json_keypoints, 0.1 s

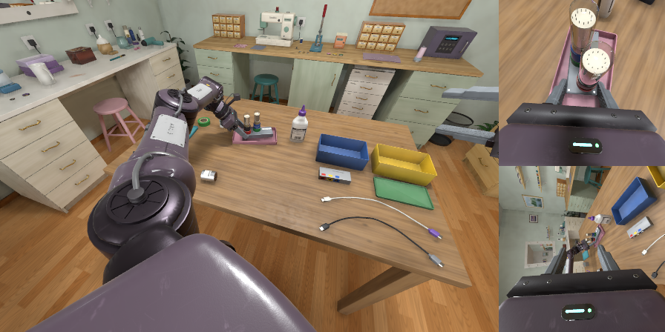R 591 113 362, 20 92 -33, 13 -36 -92, 60. L 517 678 29, 55 -34 -76, -51 -86 1, 57. Camera 104 70 544, 41 57 -71, 81 -59 0
{"right": {"points": [567.1, 2.2, 401.5, 585.8, 127.2, 398.9, 596.1, 98.7, 325.1]}, "left": {"points": [450.2, 718.4, 120.1, 497.0, 644.9, 29.0, 536.4, 711.5, 28.4]}}

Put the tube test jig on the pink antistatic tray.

{"right": {"points": [566.4, 1.4, 401.7, 585.3, 126.4, 399.2, 595.6, 98.0, 325.5]}, "left": {"points": [449.5, 718.1, 113.6, 499.3, 648.9, 22.7, 533.8, 707.0, 22.4]}}
